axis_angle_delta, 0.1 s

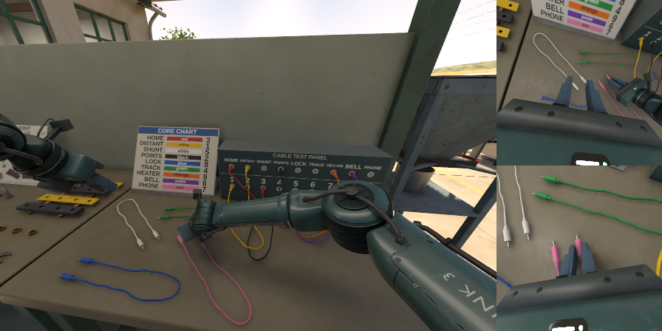R 523 235 20, 47 44 -76, 69 -72 1, 11. L 446 411 231, 61 -2 -79, -1 -100 1, 26. Base. Camera 121 11 465, 90 11 -43, 12 -99 0

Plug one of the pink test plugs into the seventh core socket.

right position: -0.5 -1.3 3.5; rotation: -0.03 0.24 -0.97 2.1; gripper: 0.0
left position: 0.0 0.0 0.0
base: 0.0 0.0 0.0
